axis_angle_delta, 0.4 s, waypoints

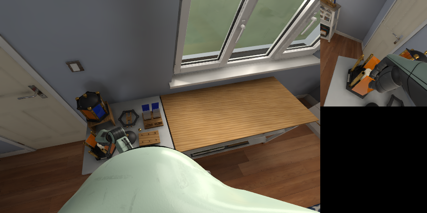R 454 284 925, 2 4 -100, 52 85 5, 0, tips 19 48 149, 32 65 151, 8 67 150, -13 52 67. Base. Camera 101 -13 1787, 56 -10 -82, -18 -98 0

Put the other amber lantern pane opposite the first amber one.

position: 0.0 0.0 -0.5; rotation: 0.20 0.00 0.98 0.4; thumb: 0.2 1.5 -0.5; index: -0.2 -0.8 -0.2; middle: 0.0 -0.7 -0.3; ring: 0.0 0.0 0.0
base: 0.0 0.0 0.0
